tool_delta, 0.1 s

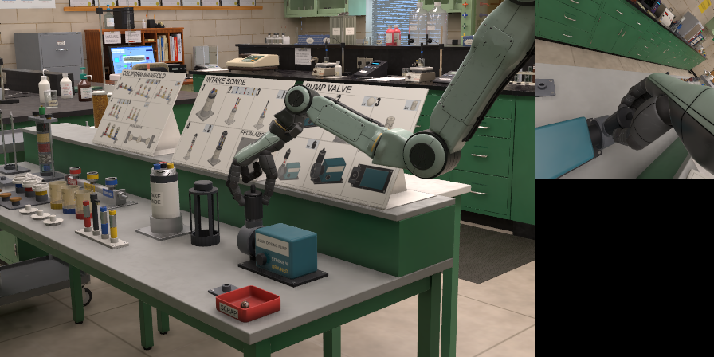R -44 417 1723, 1 100 0, -99 1 10, 35, tips 19 29 149, 31 83 150, 7 83 149, -13 51 67. Base. Camera 578, 0 21 98, 100 2 0

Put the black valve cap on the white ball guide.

R500501501500500534485t504532490i498482495m500485495r500500500 B500500500
